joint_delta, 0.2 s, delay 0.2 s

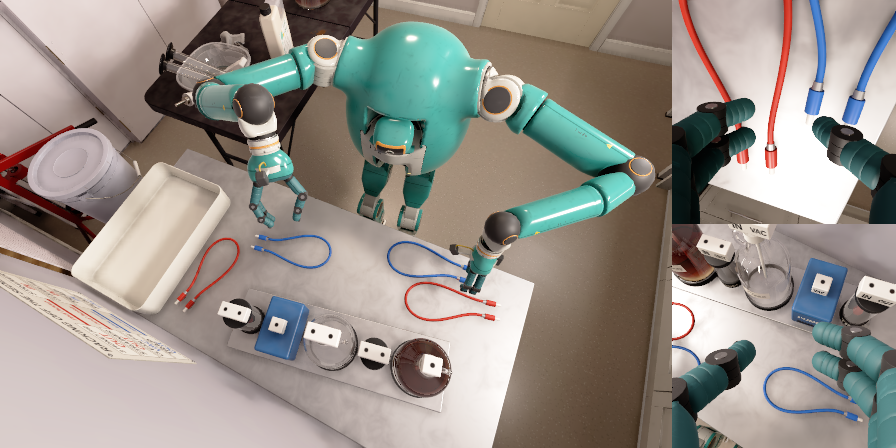R joints 93 63 -39 108 84 -90 127, 521 -133 377, 52 28 -80, 47 -88 0, 40, tips 0 -29 146, 12 28 147, -12 28 147. L joints 49 82 -41 125 73 -79 58, 416 317 84, 23 0 -97, -97 -6 -23, 40, tips 0 29 145, 12 -28 147, -12 -28 147. Torso joints 471. Base. Camera 746 148 1006, -35 -24 -90, -37 92 -10

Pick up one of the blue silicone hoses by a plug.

R500500500500500500500501t500500500i500500500m500500500 L535469473420597411399501t500500500i500500500m500500500
